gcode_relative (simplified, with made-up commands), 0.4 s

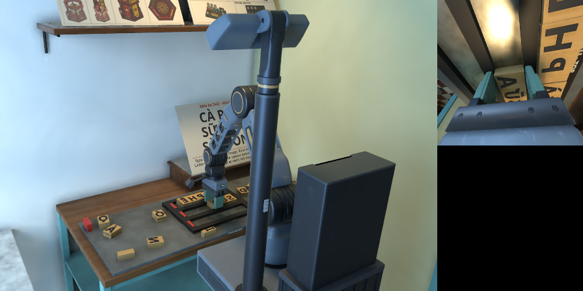R 455 -28 44, 0 0 -100, 100 6 0, 54. Base. Camera -711 695 790, 79 -50 -35, -52 -85 4

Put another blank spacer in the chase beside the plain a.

G91 G1 X0.7 Y0.5 Z4.4 A0.0 B0.0 C0.0 S60.0
